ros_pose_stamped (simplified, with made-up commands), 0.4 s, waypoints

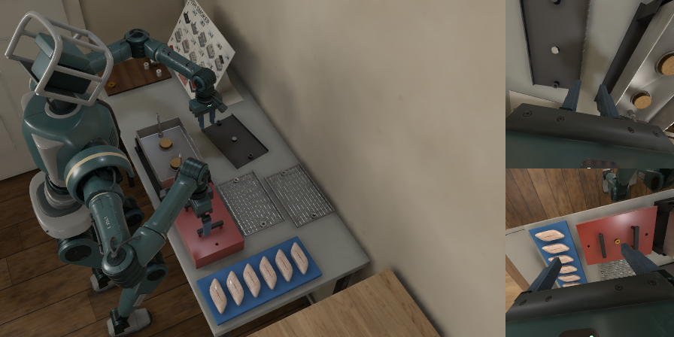R 270 -375 1030, 0 0 -100, 0 100 0, 110. L 485 46 930, 0 0 -100, -99 -10 0, 32. Base. Camera -24 -1195 2319, 31 55 -78, 89 -46 3
right_pose: {position: {x: 0.2704, y: -0.3748, z: 1.0300}, orientation: {x: 0.000, y: 1.000, z: 0.000, w: 0.000}}
right_gripper: {position: 0.1100}
left_pose: {position: {x: 0.4846, y: 0.0460, z: 0.9301}, orientation: {x: 0.743, y: -0.670, z: -0.001, w: 0.001}}
left_gripper: {position: 0.0321}
base: {forward: 0.0000, left: 0.0000, turn_left: 0.000}

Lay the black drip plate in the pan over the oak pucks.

right_pose: {position: {x: 0.2704, y: -0.3750, z: 1.0299}, orientation: {x: 0.000, y: 1.000, z: 0.000, w: 0.000}}
left_pose: {position: {x: 0.5685, y: 0.0325, z: 0.8932}, orientation: {x: 0.759, y: -0.651, z: 0.001, w: -0.003}}
base: {forward: 0.0001, left: 0.0000, turn_left: 0.000}
